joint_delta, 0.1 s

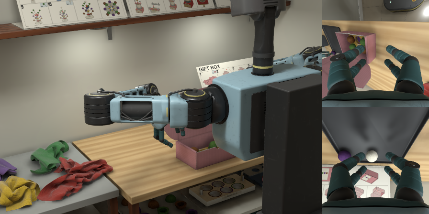R joints 99 57 -118 77 -87 54 109, 594 -396 94, 31 0 -95, -2 100 -1, 44, tips 18 -30 131, 19 30 131, -19 30 131, -19 -30 131. L joints 93 60 -101 120 -76 57 144, 408 101 154, 0 -50 -87, 0 87 -50, 46, tips 18 31 131, 19 -31 131, -19 -31 131, -19 30 131. Torso joints 738. Base. Camera -972 952 827, 82 -47 -32, -51 -86 -3

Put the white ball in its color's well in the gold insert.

R469472518421533475447501t500500500i500500500m500500500r500500500 L500501500501500500500501t500500500i500500500m500499500r500500500 B500500500
